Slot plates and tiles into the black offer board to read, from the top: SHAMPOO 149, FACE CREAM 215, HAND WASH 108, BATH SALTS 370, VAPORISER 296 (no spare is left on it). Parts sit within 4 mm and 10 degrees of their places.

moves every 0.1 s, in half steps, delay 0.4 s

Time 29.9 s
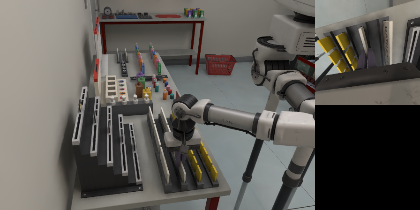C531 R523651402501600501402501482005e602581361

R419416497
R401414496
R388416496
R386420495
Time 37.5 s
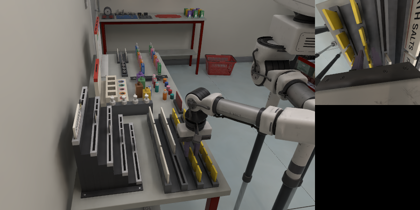C531 R534653416500600501402500482024e604580361

hold
hold
hold
hold
hold
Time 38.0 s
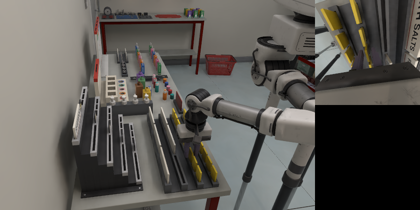C531 R534653416500600501402500482014e604580361

hold
R500478500
R498456499
R482436496
R459430496
R427428498
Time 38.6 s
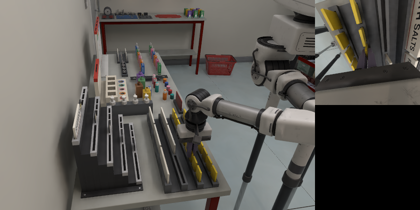C531 R534653416500600501402500482005e605580361

R404430505
R393434514
R390438522
R389440526
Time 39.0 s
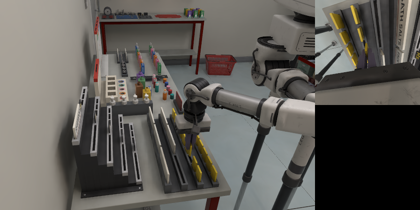C531 R529639416500600501402500482005e599572361

R388442528
R388444530
R388446530
R388446530
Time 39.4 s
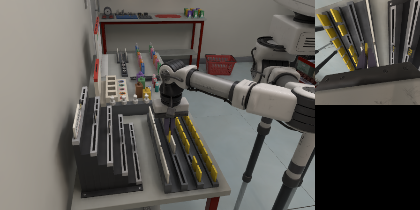C531 R507626419501600502402501482005e577566366

R385448531
R385448531
R384450528
R383452526
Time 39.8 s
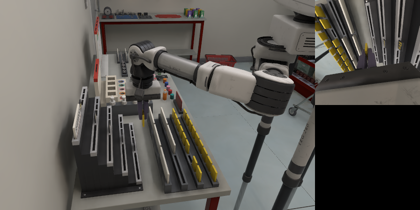C531 R485614426501600502402501482005e557561376

R384456522
R395464515
R408474507
R432490497
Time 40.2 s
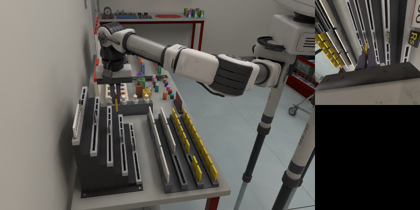C531 R461603432501600503402501482005e538558393

R452504493
R473518492
R489522494
R499518497
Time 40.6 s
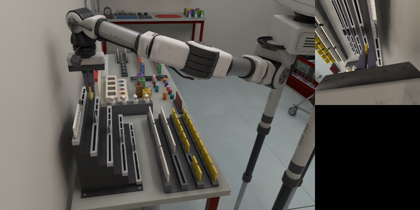C531 R441596436500600504402501482005e525557412

R501510498
R500506500
R500504500
hold
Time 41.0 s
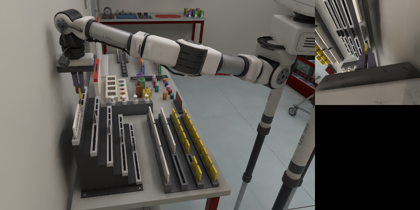C531 R436599435500600503402500482005e523559415

hold
R501506498
R501510498
R501514498
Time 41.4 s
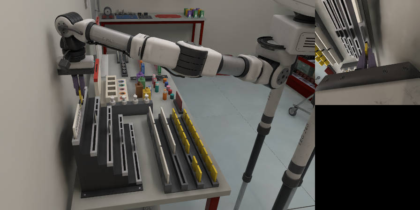C531 R436600435500600503402500482005e523560415

R500514500
R500518500
R500518500
R500512500
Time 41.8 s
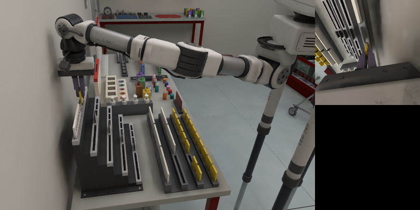C531 R436602434500600503402500482005e523560414

hold
hold
R500504500501502498519
hold
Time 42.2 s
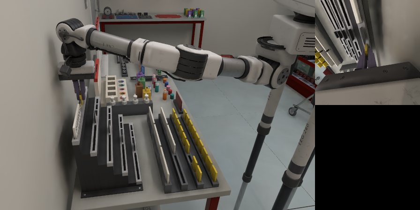C531 R436605435500600503402500482005e523562413

R500504500500500500500
hold
hold
hold
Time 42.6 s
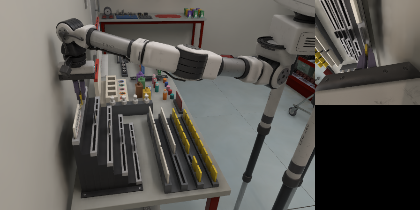C531 R436605435500600503401501483005e523562413

R500486500
R498462499
R507442504
R525438514
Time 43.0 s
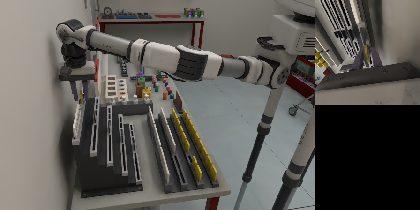C531 R436605434500600503402500483024e523562413

R549462530
R576500545
R598534556
R607548561
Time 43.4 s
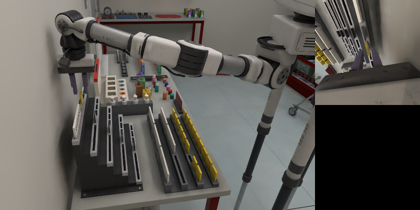C531 R438596436500600503401500483024e524557414

R608554563
R606556563
R606560563
R604560562
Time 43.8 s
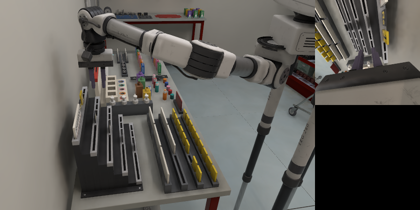C531 R456599446499600502402500483024e533556400

R604562562
R604562562
R604564562
R603564560
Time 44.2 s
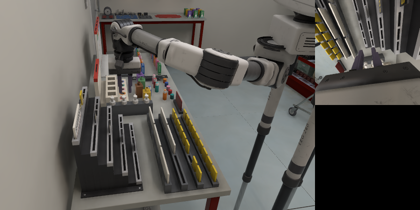C531 R477611458500600502402500483024e539558392

R601566559e489524503
R599568559e480530510
R592568554e476526517
R580562546
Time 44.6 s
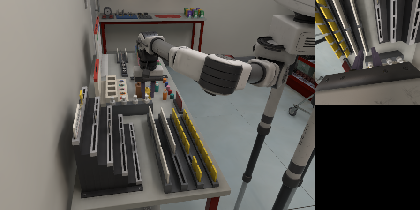C531 R498624470500600501402500482024e540561390

R562554536
R542546526
R525536514
R511526506
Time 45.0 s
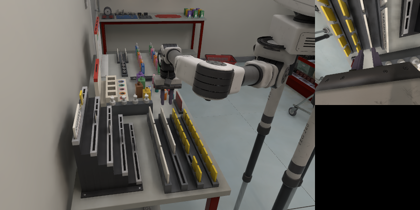C531 R517638481500600501402500482024e535566393

R502514501
R500506500
hold
hold
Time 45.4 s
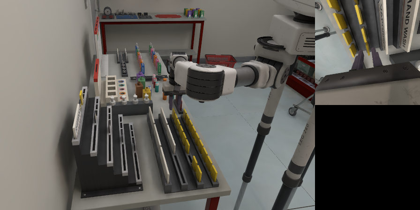C531 R523645484500600501402500482024e532569396

R497518501
R495534503
R496536501
R498524499
R500512500
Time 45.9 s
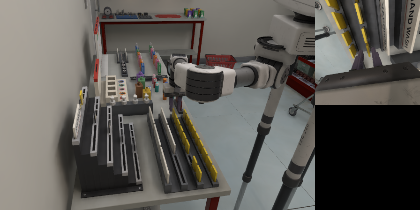C531 R523646484500600501402500482024e532570396

hold
hold
R500500500500500500476
hold
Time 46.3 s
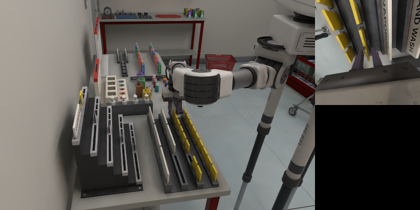C531 R522653484500600501402500482024e531573397

hold
hold
hold
hold
hold
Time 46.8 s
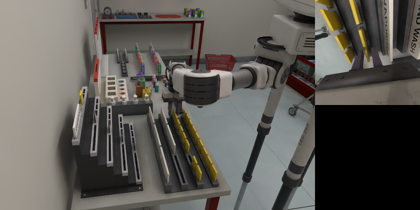C531 R522653484500600501402500482014e531573397

hold
R500476500
R496452499
R478430489
R454420479
R427414466
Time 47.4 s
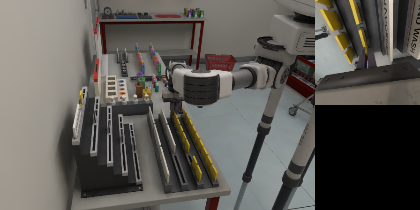C531 R522653484500600501402500482005e531572397

R408416458
R396420452
R392426451e507484498
R388430450e498490506
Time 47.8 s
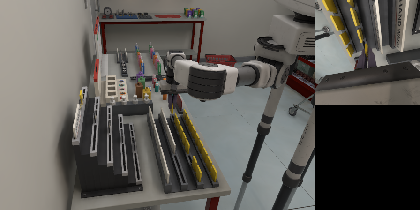C531 R516638482500600501402500482005e535564394

R386434449
R385438447
R385440447
R383444446
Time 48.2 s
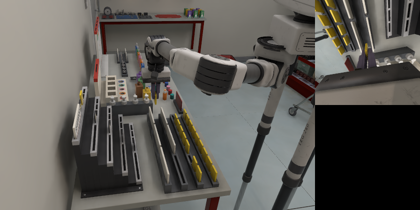C531 R495622472501600502402501482005e537561392

R380446447
R380450447
R381454446
R392464451
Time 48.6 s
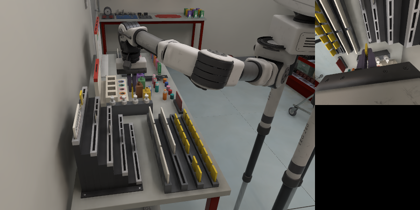C531 R472609462501600503402502483005e533558398

R406476458
R430494469
R450508478
R473520487
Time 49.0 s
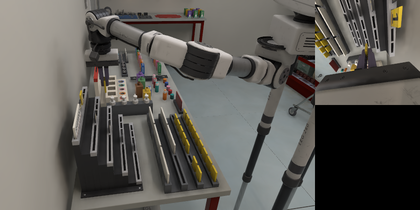C531 R448598451501600504401502483005e525557412

R489522496
R498518499
R500512500
hold
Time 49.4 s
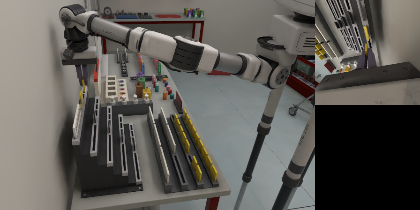C531 R435597445501600503401501483005e520559423

R499504502
hold
R500502500
hold
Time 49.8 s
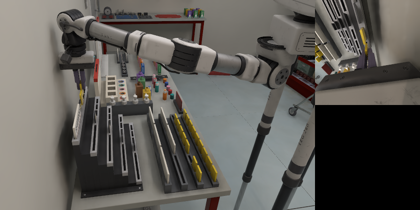C531 R434601445500600503401501483005e520560422

hold
R500504500
R502508501
R502512501
R500514500
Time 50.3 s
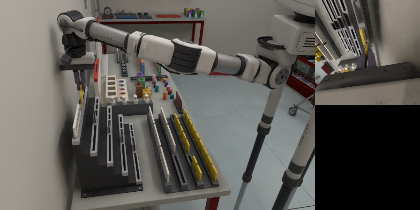C531 R434601445500600503402501483005e520560422

R500516500
R500518500
R500512500
hold
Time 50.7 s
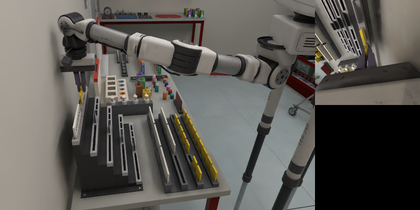C531 R434603445500600503402501483005e520561421

hold
R500504500500500500519
hold
hold
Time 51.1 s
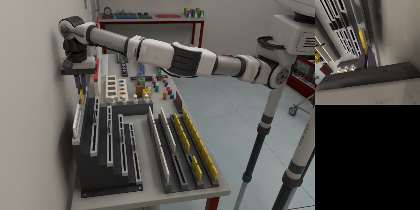C531 R434605445500600503402500483005e520562420

hold
hold
R500498500
R500484500
R500462500
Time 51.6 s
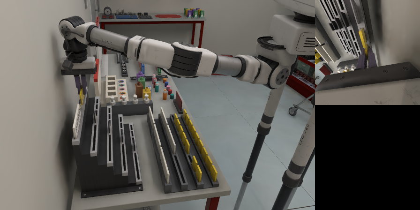C531 R434606445500600503402500483020e520562420

R507440504
R522428509
R545446518
R574486530
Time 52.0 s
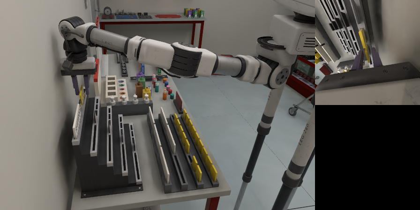C531 R434604445500600503402500483024e520561421

R595520538
R608538544
R611546548
R613552548
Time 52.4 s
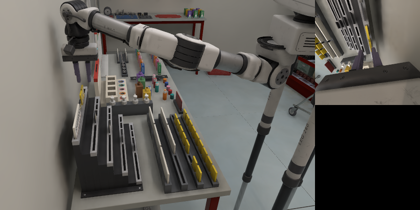C531 R441592448500600503401500483024e524555415

R613554548
R611556548
R611556548
R611558548
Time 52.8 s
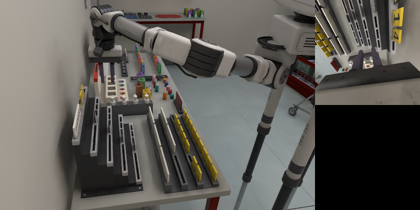C531 R462600457499600502402500483024e533555399

R609560547
R607562546
R608562544
R608562544
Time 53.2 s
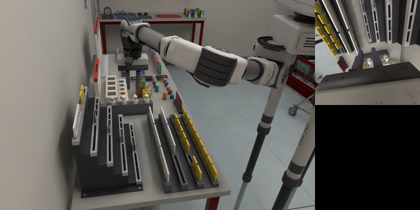C531 R484611466500600501402500483024e539557392

R605564546
R603566545
R598566541
R585560535
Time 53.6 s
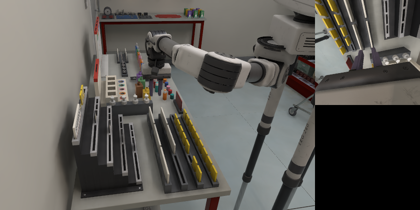C531 R506624475500600501402500482024e539560391

R569554528
R548546519
R530540512
R515528507
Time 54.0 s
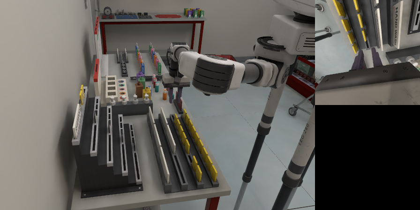C531 R527637483500600501402500482024e534563395

R504516501
R500506500
hold
hold
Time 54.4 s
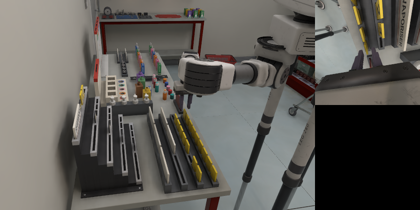C531 R536646487500600501402500482024e530567399

R498520499
R498538499498500499500
R500538500
R499524502
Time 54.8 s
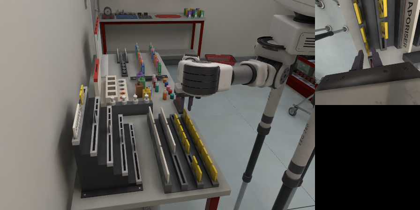C531 R536648487500600501402500482024e530567399

R500512500
R500504500
hold
R500500500500500500476
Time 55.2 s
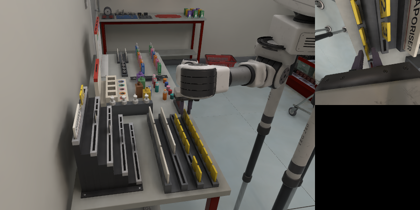C531 R536654487500600500402500482024e528571401

hold
R500500500
hold
hold
hold
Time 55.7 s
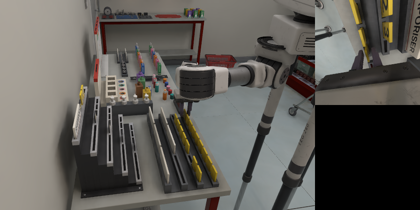C531 R535655487500600500402500482024e528571401

hold
hold
R500478500
R494454498
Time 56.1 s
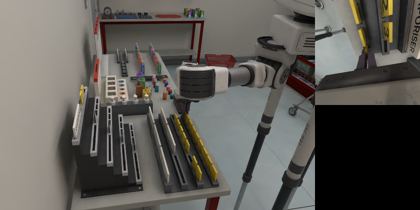C531 R535655487500600500402500482005e528571401

R470436495
R442430490
R414426486
R397426482e517480485
R388430477
